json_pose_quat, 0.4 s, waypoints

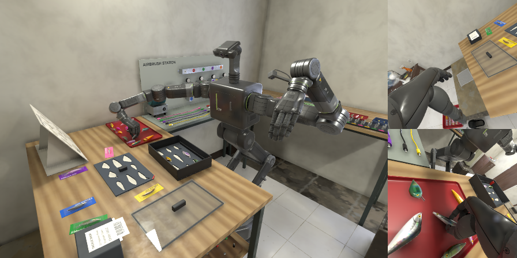R 505 -409 20, 0 0 -100, -68 73 0, 5, tips 15 32 124, 16 60 125, 6 44 71, -10 40 63, -21 39 57. L 351 491 330, 0 0 -100, -98 -17 0, 96, tips 15 12 123, 21 -106 124, 4 -106 125, -13 -107 122, -28 -104 102. Base. Camera 990 811 625, -58 -71 -41, -78 63 0
{"right": {"position": [0.505, -0.409, 0.020], "rotation": [0.001, 0.367, -0.930, 0.001], "gripper": 0.005, "thumb": [0.015, 0.032, 0.124], "index": [0.016, 0.060, 0.125], "middle": [0.006, 0.044, 0.071], "ring": [-0.010, 0.040, 0.063], "little": [-0.021, 0.039, 0.057]}, "left": {"position": [0.351, 0.491, 0.330], "rotation": [0.000, 0.766, -0.643, 0.001], "gripper": 0.096, "thumb": [0.015, 0.012, 0.123], "index": [0.021, -0.106, 0.124], "middle": [0.004, -0.106, 0.125], "ring": [-0.013, -0.107, 0.122], "little": [-0.028, -0.104, 0.102]}, "base": [0.000, 0.000, 0.000]}

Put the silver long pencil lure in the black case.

{"right": {"position": [0.501, -0.381, 0.082], "rotation": [0.002, 0.281, -0.960, 0.001], "gripper": 0.000, "thumb": [0.016, 0.041, 0.122], "index": [0.017, 0.051, 0.123], "middle": [0.006, 0.044, 0.067], "ring": [-0.010, 0.040, 0.059], "little": [-0.020, 0.040, 0.054]}, "left": {"position": [0.352, 0.491, 0.330], "rotation": [0.000, 0.766, -0.643, 0.002]}}
